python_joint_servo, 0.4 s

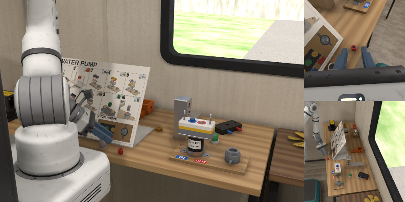R joints -39 42 143 -87 51 6, 388 42 68, 41 -66 -63, -85 -53 0, 32. Torso joints 597. Base. Camera -508 -542 566, 85 40 -33, 43 -90 1
arm.servo_j([-0.674, 0.728, 2.492, -1.516, 0.883, 0.103])
arm.gripper.move(0.032)
torso.move(0.597)
base.move(0.000, 0.000, 0.000)

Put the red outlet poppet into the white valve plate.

arm.servo_j([-0.659, 0.753, 2.480, -1.542, 0.885, 0.114])
